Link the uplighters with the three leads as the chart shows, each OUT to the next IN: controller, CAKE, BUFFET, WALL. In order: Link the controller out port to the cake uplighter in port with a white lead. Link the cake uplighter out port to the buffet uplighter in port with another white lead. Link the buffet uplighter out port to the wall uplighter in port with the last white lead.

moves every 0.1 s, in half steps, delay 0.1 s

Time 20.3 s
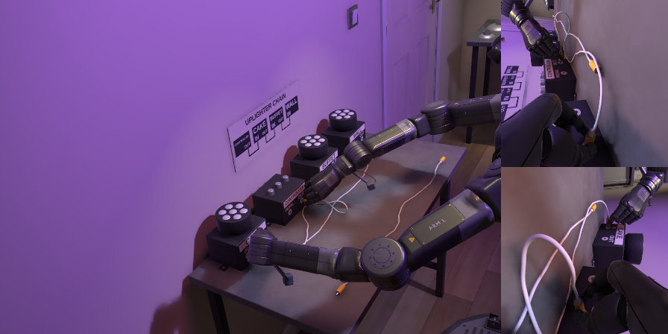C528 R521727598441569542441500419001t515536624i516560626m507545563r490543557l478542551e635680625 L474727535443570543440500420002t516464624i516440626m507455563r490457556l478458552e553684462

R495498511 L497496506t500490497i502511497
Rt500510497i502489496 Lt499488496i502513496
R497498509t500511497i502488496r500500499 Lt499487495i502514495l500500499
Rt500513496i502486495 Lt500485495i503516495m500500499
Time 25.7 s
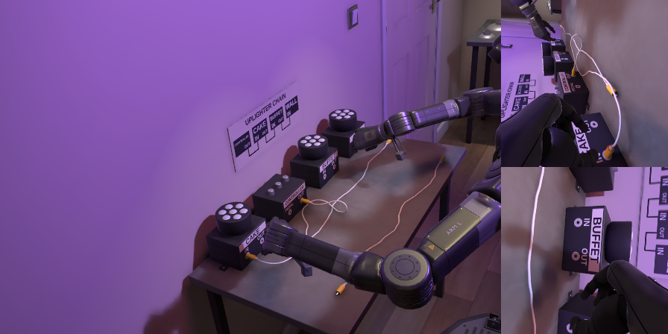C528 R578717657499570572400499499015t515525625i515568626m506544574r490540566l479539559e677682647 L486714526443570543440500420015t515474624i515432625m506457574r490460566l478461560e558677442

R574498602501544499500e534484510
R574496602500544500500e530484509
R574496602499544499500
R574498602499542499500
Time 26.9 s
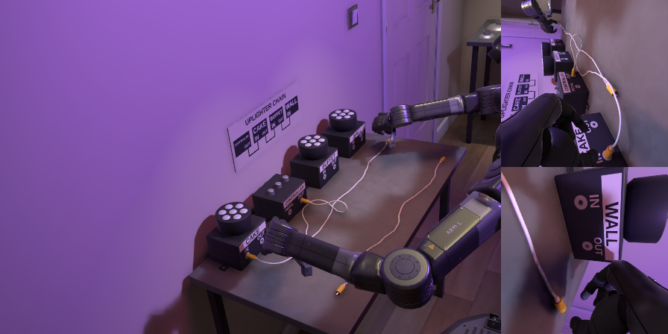C528 R609727698541570559418501557015t515525625i515568626m506544574r490540566l479539559e688681648 L486714526443570543440500420015t515474624i515432625m506457574r490460566l478461560e558677442

R501498499
hold
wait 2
R503506497
R503514494
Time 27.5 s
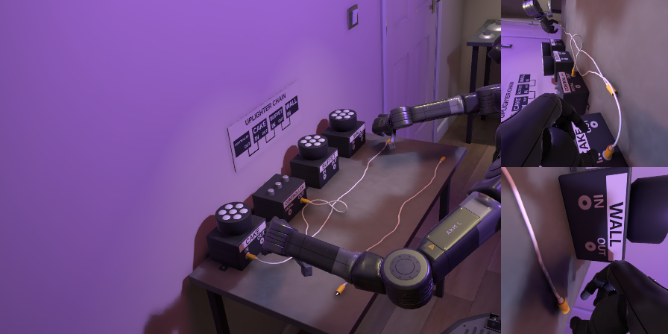C528 R609728698541570559418500557015t515525625i515568626m506544574r490540566l479539559e687681649 L486714526443570543440500420015t515474624i515432625m506457574r490460566l478461560e558677442

R503526494500498500500
R504532496
R503530497
R501520499
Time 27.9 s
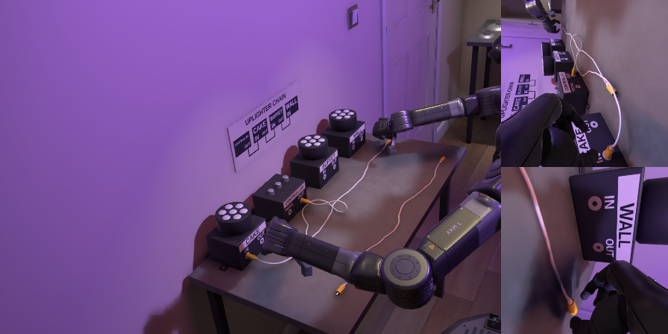C528 R610732697541570559417500556015t515525625i515568626m506544574r490540566l479539559e688683648 L486714526443570543440500420015t515474624i515432625m506457574r490460566l478461560e558677442

R501510499
hold
hold
Rt501506500i501493500
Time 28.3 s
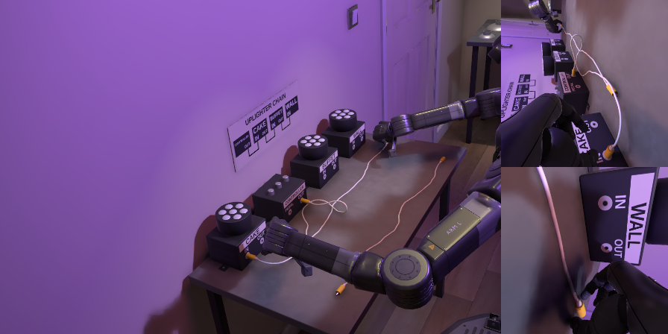C528 R610735697541569559417500556015t514526625i515568626m506544574r490540566l479539559e687684647 L486714526443570543440500420015t515474624i515432625m506457574r490460566l478461560e558677442

R503502500
Ri501493500
R503502500t500505500i501492500
Rt500505500i501491499
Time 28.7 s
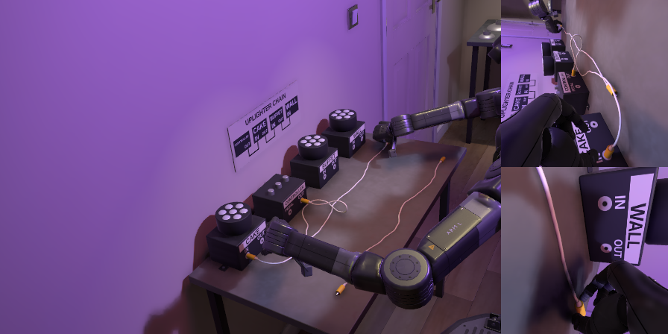C528 R610735697540569560417500556008t515531625i515564626m506544574r490540566l479539559e687684647 L486714526443570543440500420015t515474624i515432625m506457574r490460566l478461560e558677442

R503502500499500501500t500505500i501490499
Rt500505500i501490499
Rt500504499i501492498
Rt501509497i502488496m500500498r500500498l500501498
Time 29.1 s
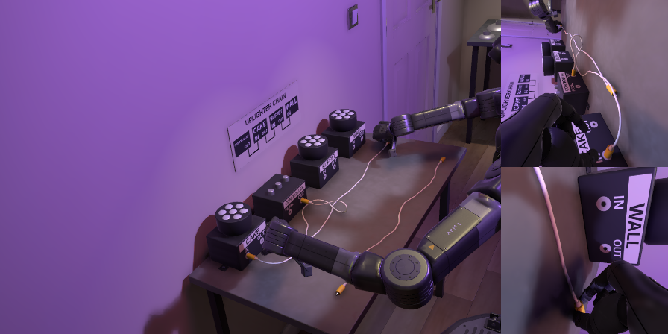C528 R609734697540570560417499556002t514534625i515559627m506544574r490540566l479539559e687684647 L486714526443570543440500420015t515474624i515432625m506457574r490460566l478461560e558677442

Rt502514495i503484494m500500497r500500497l501500497
Rl501500497
Rt502515495i503483494m500500497r500500497l501500497
Rm500500497r500500497
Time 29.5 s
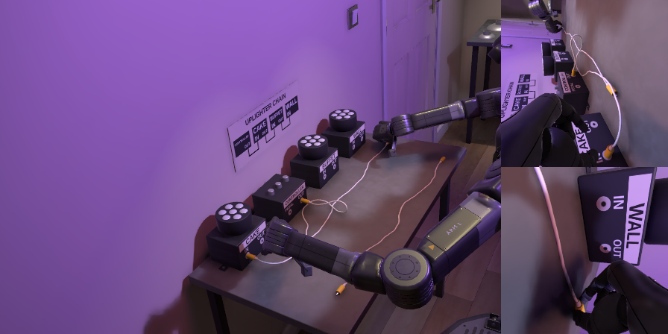C528 R609734697540570560417499556001t515535624i516558627m506544571r490540563l479539557e688684647 L486714526443570543440500420015t515474624i515432625m506457574r490460566l478461560e558677442

R503496500m500500497l500500498 L506496503500498500500
R504486498m500500497r500500497l500500498 L510498510500492500500
R507462493 L519498518500484500500
R509434481t502510497i502487496m500500497r500501497l500501498 L529498527499476501500
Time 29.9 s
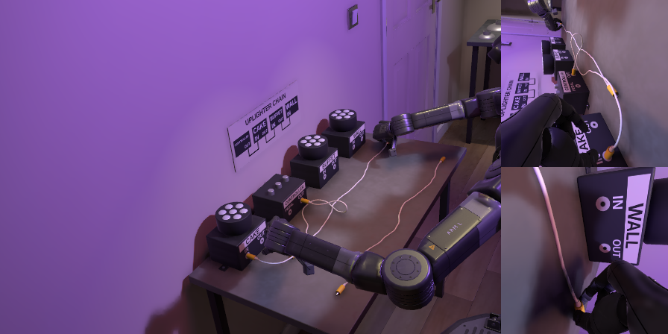C528 R610733697540570559417500556001t515535625i516558627m506544568r490540560l479539554e688684647 L487714527442570541442500418015t515474624i515432625m506457574r490460566l478461560e559677441

R517414467t501507498i501490497m500500497 L539498534499468501500
R527406454r500502499l500501499 L547500541500462500500
R544410450t501510497i502489496l500501500e540460513 L550500544501460499500
R562424448t502512497i502487496r500502499l500501499 L550498546501460499500
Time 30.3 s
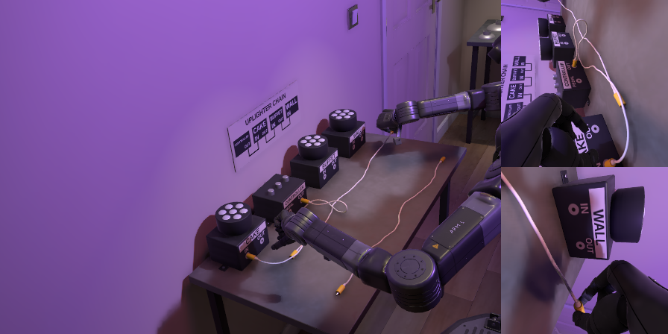C528 R613718690540570559417499556002t515534625i516558627m506544565r490541558l479540552e692679649 L494714533435571527461499408015t515474624i515432625m506457574r490460566l478461560e560675437

R579436448t502514496i502486495m500501499 L550498546500458500500
R589442446t502515495i503485495 L548498548501458501500
R594444446499504499500t502516495i503484495m500501499r499501499 L548498548501456501500
R597444443t502515495i503484494m500500499 L545500548501454501500
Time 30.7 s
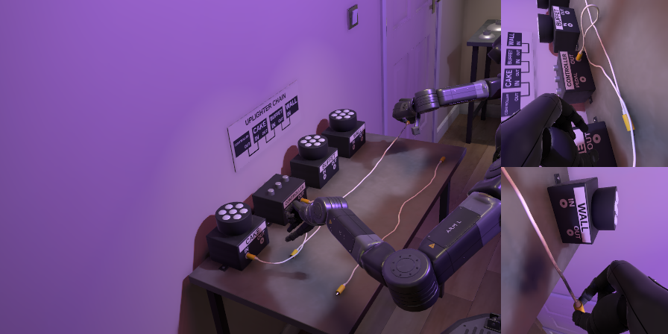C528 R627706680539570560417499556002t515535625i516558627m506545564r490543557l478541551e704672650 L503715541430571509486499401015t515474624i515432625m506457574r490460566l478461560e559676439

R597444446 L545498548501452501500
R597446454501502499500 L545498548500454500500
R595454471 L547498549500454500500
R585466500 L547500549499454501500e491546604
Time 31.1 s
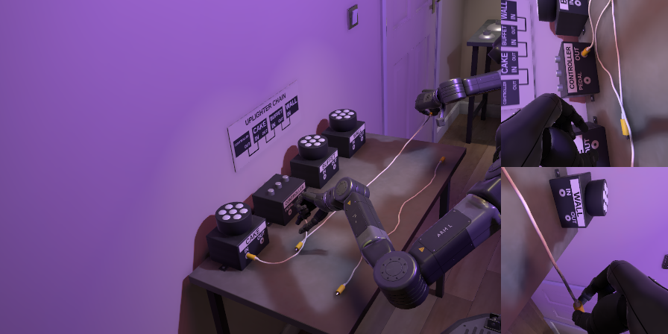C528 R643697672540570559418499557002t515535625i517558626m506545563r490543556l478541551e720663648 L511715548430571491512500401015t515474624i515432625m506457574r490460566l478461560e558687452

R573478527499502499500 L545502548499454501500
R558488549t501512497i501487496 L544500547499454501500
R546494554t501508498i500491498 L545502548500454500500
R533498544499502501500m500500501r500499501l500500501 L545504548500456500500
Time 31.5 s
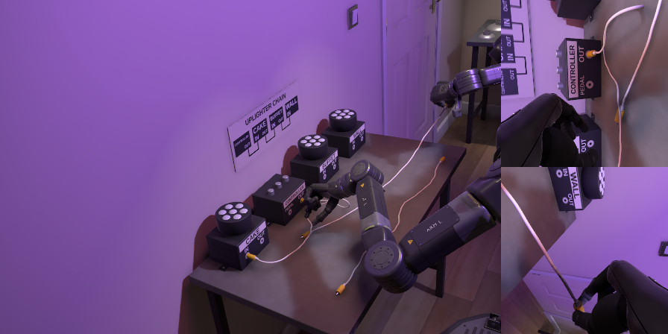C528 R658692676541570559418500558002t515534625i516558627m506545563r490543556l478541551e735652641 L521715557436570469544500410015t515474624i515432625m506457574r490460566l478461560e557696472

R522498529m500499502 L541514544499460501500
R512498514r500499502 L532538533499468501500
Rm500499502l501500501 L522556520499480501500
L510556507500490500500
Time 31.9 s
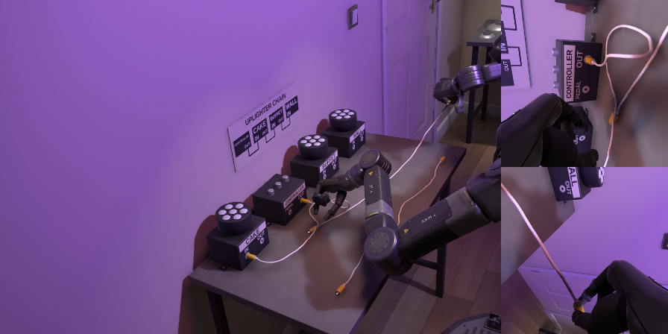C528 R662693682541570558419500558002t516534625i516558627m506544565r490542558l478541552e740648637 L528720565445570454564500423015t515474624i515432625m506457574r490460566l478461560e561701491

L503540500
L500520497
hold
hold
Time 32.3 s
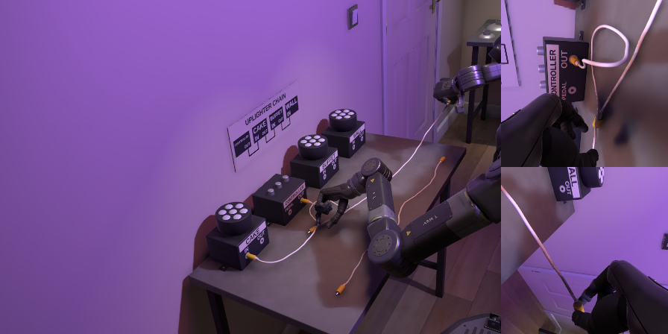C528 R662693682541570558419500558002t516534625i516558627m506544566r490542558l478541553e740648637 L529727565447570453566500425015t515474624i515432625m506457574r490460566l478461560e564704493

hold
hold
R500496497 L500498497
R498496496 L498498496
hold
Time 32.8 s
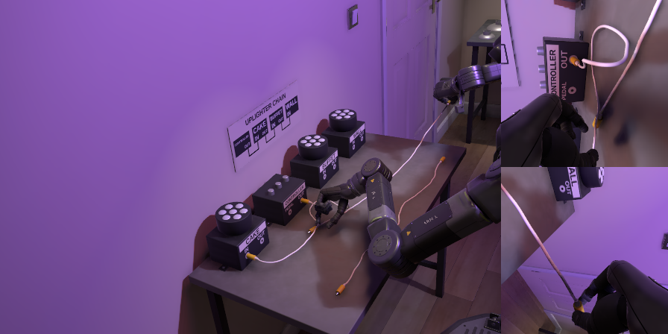C528 R662693682541570558419500558002t516534625i516558627m506544566r490542558l478541553e740648637 L529727565446570453566500425015t515474624i515432625m506457574r490460566l478461560e564704492

hold
hold
L491500495500498500500
L480500489500494500500
L458500480500488500500
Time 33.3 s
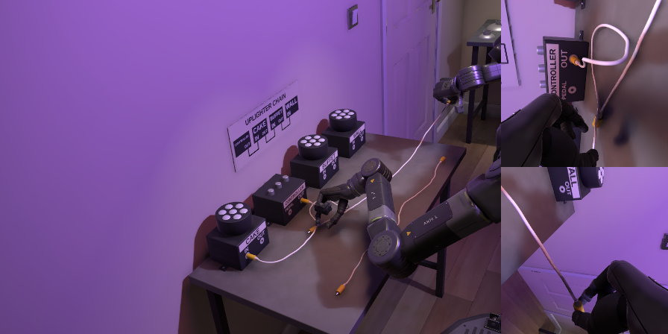C528 R662693681541570558419500558002t516534625i516558627m506544566r490542558l478541553e740648637 L529727565447570453566500425015t515474624i515432625m506457574r490460566l478461560e564704492

L445504476500482500500
L448516476500484500500
L466528484500488500500e497496500
L484530491
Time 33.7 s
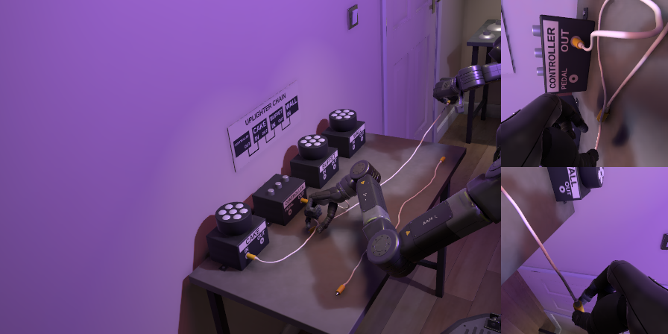C528 R662693681541570558419500558002t516534625i516558627m506544566r490542558l478541553e740648637 L520728561451570448573500432015t515474624i515432625m506457574r490460566l478461560e563703492

L493524496
L500516497
hold
hold
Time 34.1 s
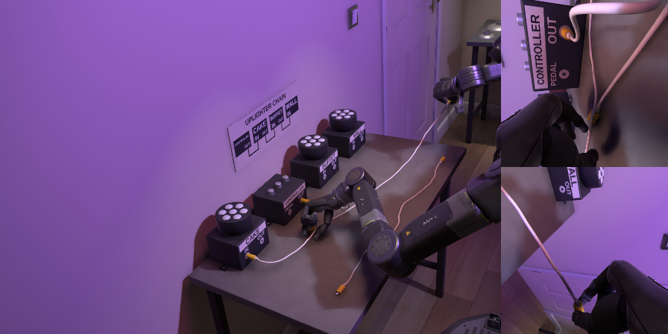C528 R662693681541570558419500558002t516534625i516558627m506544566r490542558l478541553e740648637 L518733560453570446575500434015t515474624i515432625m506457574r490460566l478461560e563704492

L500498497500500500500
hold
L500498497t500496500i500505500
hold
Li500505500
Lt500497500i501505500
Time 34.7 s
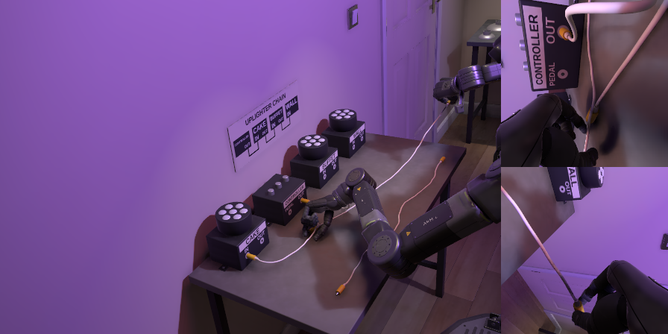C528 R662693681541570558419500558002t516534625i516558627m506544566r490542558l478541553e740648637 L518734560453570446575499434011t515471624i515435625m506457574r490460566l478461560e563704491

Lt500497500i501505500
Lt500497500i501505500
Lt500497500i500505500
Rt500509498i502490497 Lt500497500i500504500
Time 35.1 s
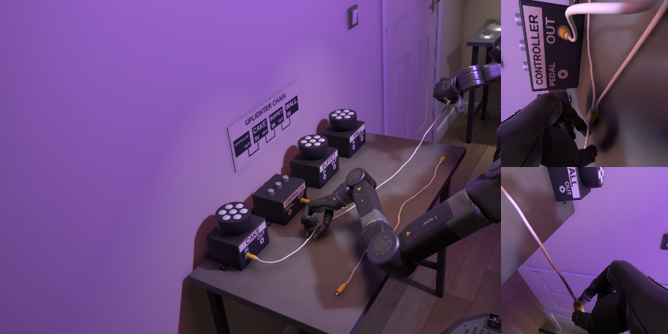C528 R662693681541570558419500558002t516534625i516558627m506544566r490542558l478541553e740648637 L518734560453570446575500434005t515468624i516440626m506457574r490460566l478461560e563704491

Lt500497500
Lt500496500
Lt499500500i500501500
Lt500497499i501506498m500500499r500500499l500500499
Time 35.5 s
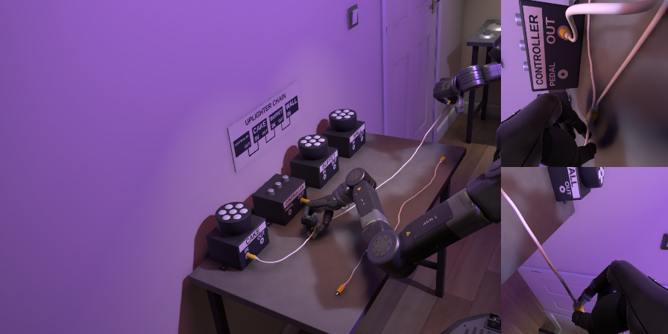C528 R662693681541570558419500558002t515534625i516557627m506544566r490542558l478541553e740648637 L518734560453570446575500434000t515464624i516444626m506457574r490460566l478461560e563704491

Lt500499500i500501500m501500500r500500499l501500500
Lt500497499i500503499
Lt501493498i501506498m500500498r500500498l500500498
Lt501489496i502511495m500500497r500500497l500500497
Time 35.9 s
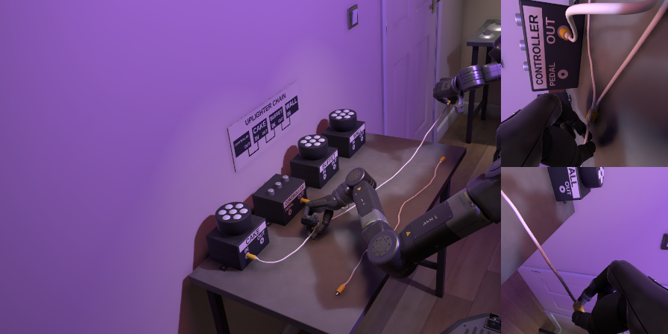C528 R662693681541570558419500558002t515534625i516558627m506544566r490542558l478541553e740648637 L518734560453570446575500434000t515462624i516446625m506457574r490460566l479461559e563704491

Li502510496m500500497l501500497
Lm500500497r500500497l501499497
L500492497m500500497r500500497
L498484496m500500497l500500498
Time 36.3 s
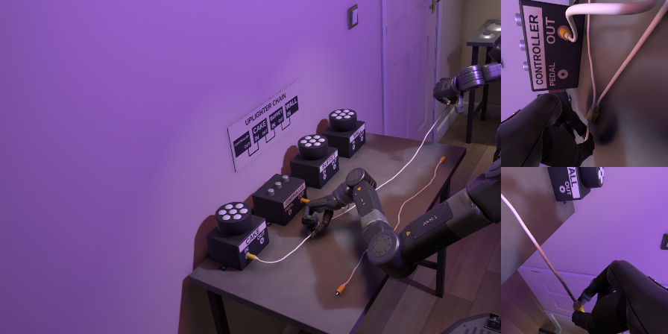C528 R662693681541570558419500558002t515534625i516558627m506544566r490542558l478541553e740648637 L518734560453570446575500434000t515460623i517450624m506456571r490460562l479461556e563704491

L490474496m500500497r500500497l500500498
L476468497500498500500m500500497l500500498
L455472499500496500500m500500497r500499497l500499498
L438486502500492500500m500500497l500499498
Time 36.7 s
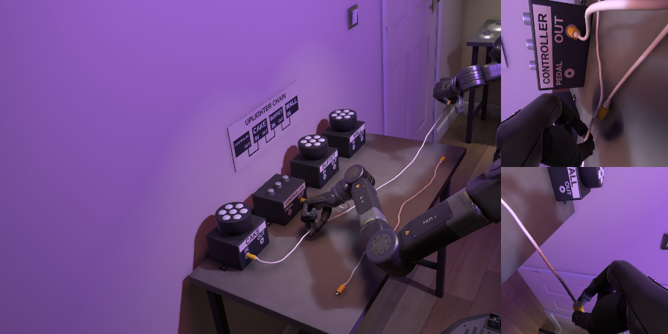C528 R662693681541570558419500558002t515534625i516558627m506544566r490542558l478541553e740648637 L516730560453570446575500434000t515460623i517450624m506456567r490460559l479460553e562702492

L435504505
L448522506500494500500m500499498r499499499l500499499
L468528505
L483528503m500499499r500499499
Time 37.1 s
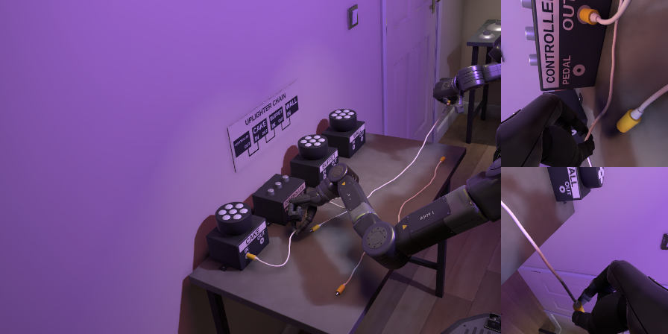C528 R662693682541570558419500558002t515534625i516558627m506544566r490542558l478541553e740648637 L505730561455570444578499437000t515460623i517450624m506456564r490459557l478459551e561699496

R500496497 L493520502r500498499
hold
hold
hold
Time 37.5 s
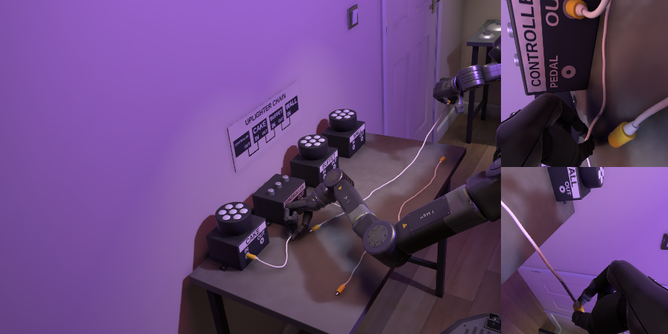C528 R662693681541570558419500558002t515534625i516558627m506544566r490542558l478541553e740648637 L503734562456570443578499438000t515460623i517450624m506455563r490457556l478458551e562700497

Rt502510497i501492497
Lt501493498i501506498m500500501r500500501
Lt500502500i499497500m500501505r500501502l501501503
Lt500511501i498486501m500501509r500501505l501502507
Lt500514501i498483501m500501509r500502505l500501505
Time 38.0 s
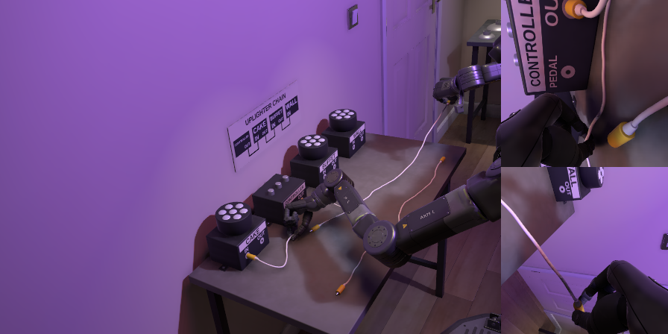C528 R662693682541570558419500558001t516535625i516559627m506544566r490542558l478541553e740648637 L503734562456570444578499438000t515460623i517449624m506455564r490457557l478459552e562700497

Lt500513501i498485501l500501503
Rt500508497i501490497 Lt500506501i499493501r500500502l500500502
Lm500500501r500500502
Lr500500502
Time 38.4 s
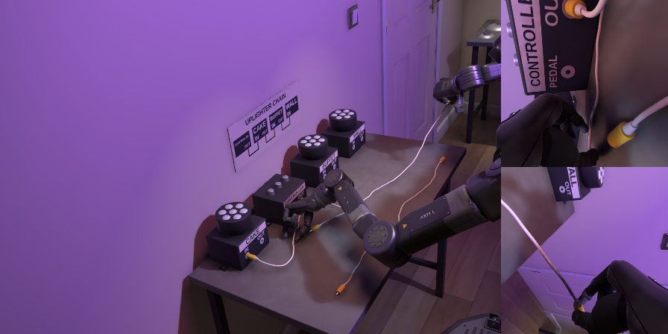C528 R661693682541570558419500558001t516535625i516559627m506544566r490542558l478541553e740648637 L503734562456570444578499438015t515474624i515432625m506456573r490459562l478460557e562700497

Lr500500502l500500501
Lr500500502
L501492499
L501484501l501501501
L507470504500502500500r500501501
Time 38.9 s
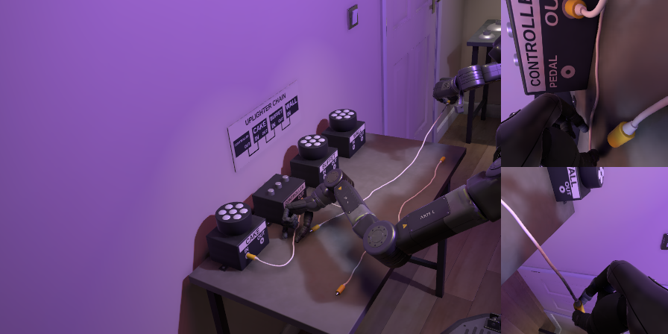C528 R661693682541570558419500558002t516534625i516558627m506544566r490542558l478541553e740648637 L503734562456570444578499438015t515474625i515432626m507457574r490459565l478460559e562700497

L516454509500504500500
L537454519500510500500
L566472529500518500500e501502496
L586492534500526500500
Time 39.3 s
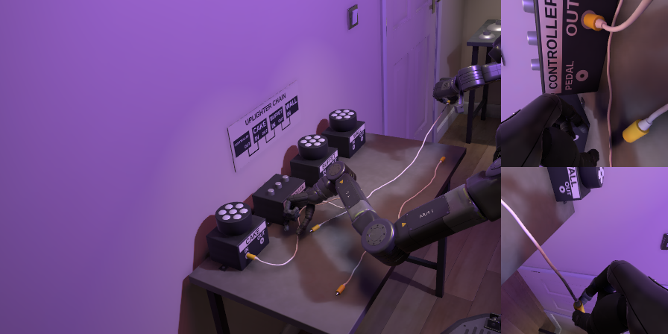C528 R661693682541570558419500558002t516534625i516558627m506544566r490542558l478541553e740648637 L506727564454570445576500436015t515474625i515432626m507457574r490460566l479461560e561699498

L587502532500526500500
L567502525501520499500
L547502517501514499500
L524500509
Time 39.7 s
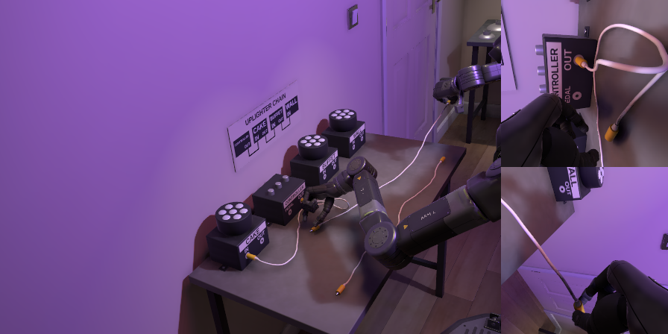C528 R662693681541570558419500558002t516534625i516558627m506544566r490542558l478541553e740648637 L521727570446570453565499424015t515474625i515432626m507457574r490460566l479461560e563701497

L511500502500504500500
hold
hold
hold
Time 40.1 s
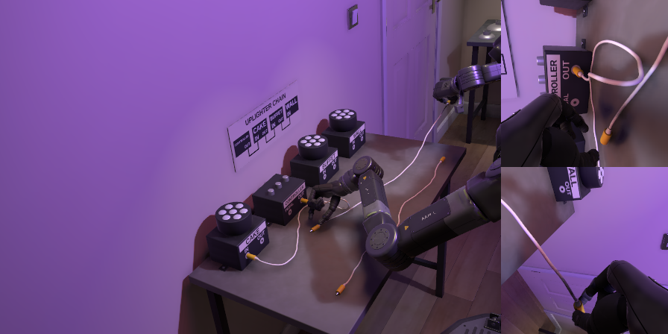C528 R662693682541570558419500558002t516534625i516558627m506544566r490542558l478541553e739648637 L524727572444570455563500422015t515474625i515432626m507457574r490460566l479461560e563702496

L501508499
L501518499
L501530499
L499534499
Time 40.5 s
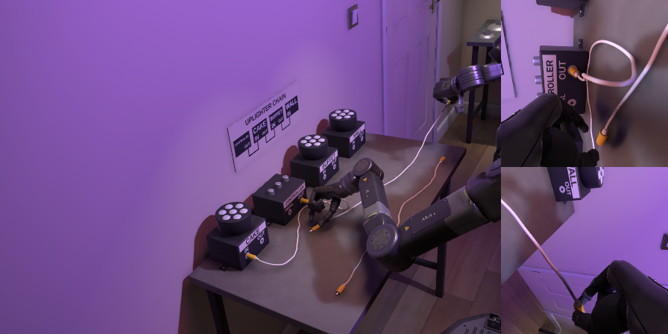C528 R662693681541570558419500558002t516534625i516558627m506544566r490542558l478541553e739648637 L524729572444570455562500422015t515474625i515432626m507457574r490460566l479461560e564703496

L499532499
L500524497
L501510499
hold
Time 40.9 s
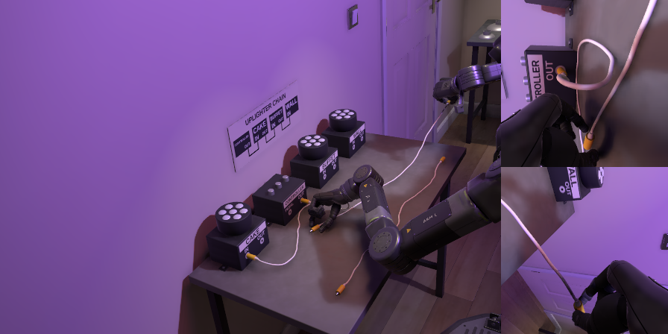C528 R662693681541570558419500558002t516534625i516558627m506544566r490542558l478541553e739648637 L524735572444570455563500422015t515474625i515432626m507457574r490460566l479461560e565705496

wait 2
L500502497t501498500i501503500
Lt501494500i501507500
hold
L500502497t501494500i501508500
Lt500495500i501509499
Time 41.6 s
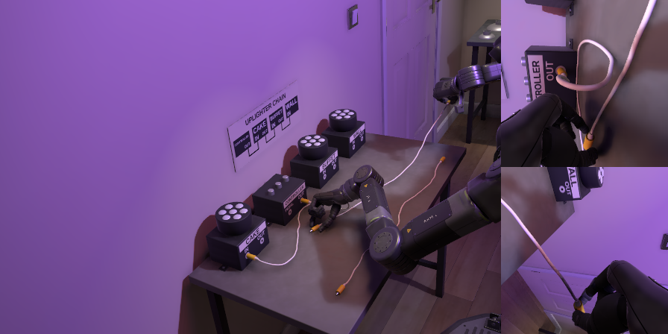C528 R662693681541570558419500558002t516534625i516558627m506544566r490542558l478541553e740648637 L524735572444570455562500422010t515470625i515435626m507457574r490460566l479461560e565705496

Lt500495500i501509499
Lt500495500i501509499
Lt501499499i501504499
Lt501494498i502509497r500500499l500499499
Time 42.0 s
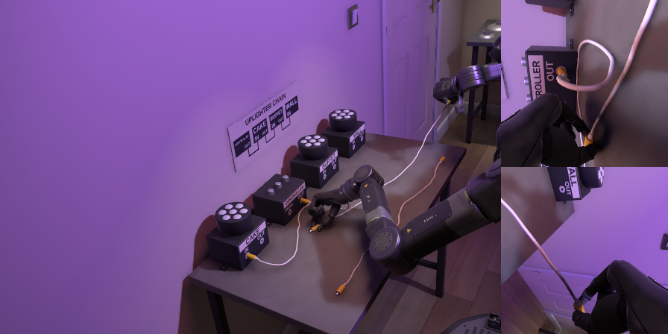C528 R662693681541570558419500558002t516534625i516558627m506544566r490542558l478541553e739648637 L524735572444570455562500422003t515466625i515440627m507456574r490460566l479461560e565705496

Lt501489496i502513495m500500497r500500497l500500497
Lt501486495i502515494l501500497
Lm500500497r500500497l501500497
Lm500500497r500500497l501499497
